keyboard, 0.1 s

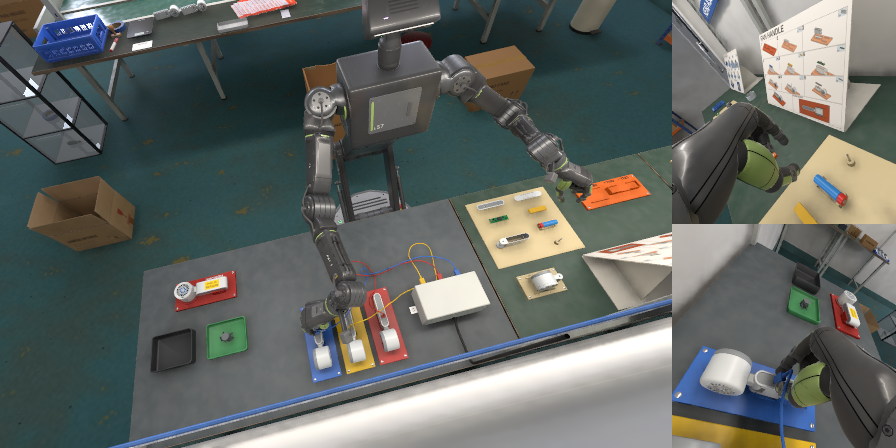R -129 961 169, -4 98 -20, -100 -5 -6, 0, tips 9 37 124, 17 56 126, 7 45 63, -10 43 55, -22 42 50. L 694 883 555, 23 95 -23, -92 29 26, 16, tips 15 -25 124, 15 -69 125, 6 -43 74, -10 -40 66, -21 -39 60. Base. Camera 1043, -6 87 49, 100 7 0

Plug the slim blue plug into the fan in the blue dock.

L> x1
